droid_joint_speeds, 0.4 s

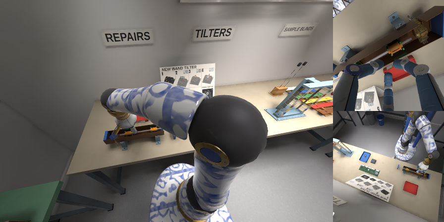R joints -66 3 -24 112 -12 54 20, 395 247 988, 28 0 -96, 84 49 25, 23, tips 0 -20 147, 17 9 147, -17 9 146. Torso joints 434. Base. Head -11 46. Camera 19 135 1460, 68 -14 -72, -20 -98 0

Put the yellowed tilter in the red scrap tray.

[-0.12, 0.06, 0.19, 0.00, -0.31, -0.28, -0.45, 0.84, 0.000, 0.000, 0.000, 0.000, 0.000, 0.000, 0.000, 0.000, 0.000, 0.000, 0.000, 0.000, 0.000, 0.00, 0.00]
